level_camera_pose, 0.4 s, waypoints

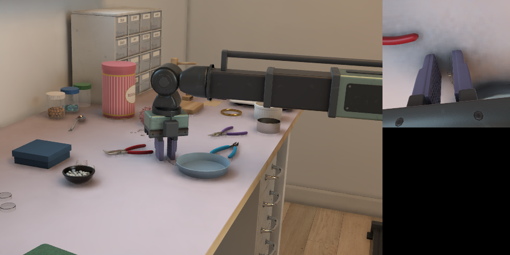R -46 420 1216, 0 100 2, 94 0 33, 18. Camera 433, 1 28 96, 100 -4 0
R488605554500600502594500533018

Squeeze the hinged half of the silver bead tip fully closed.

R490605552500600502597500522018
